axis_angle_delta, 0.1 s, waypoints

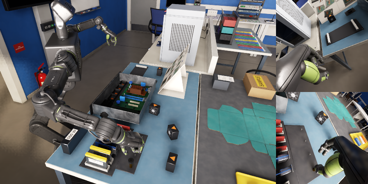R 327 -676 84, 1 1 -100, 97 22 2, 35, tips 15 22 124, 24 72 125, 7 72 125, -10 40 66, -21 39 60. L 348 399 194, 0 0 -100, -96 26 0, 15, tips 15 -26 124, 15 -68 125, 6 -43 74, -10 -40 66, -21 -39 59. Base. Camera 225 -1188 745, 19 81 -56, 98 -21 3

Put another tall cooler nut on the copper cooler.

right position: -1.0 -2.9 -0.4; rotation: -0.23 0.02 0.97 2.1; gripper: 3.6; thumb: 0.0 0.0 0.0; index: 0.0 0.1 0.0; middle: 0.1 0.1 0.1; ring: 0.0 0.0 0.0; little: 0.1 0.0 0.0
left position: 0.1 0.1 -0.1; rotation: -0.73 0.69 0.00 0.1; gripper: 1.5; thumb: 0.0 0.1 0.0; index: 0.0 0.0 0.0; middle: 0.0 0.0 -0.1; ring: 0.0 0.0 0.0; little: 0.1 0.0 -0.1
base: 0.0 0.0 0.0
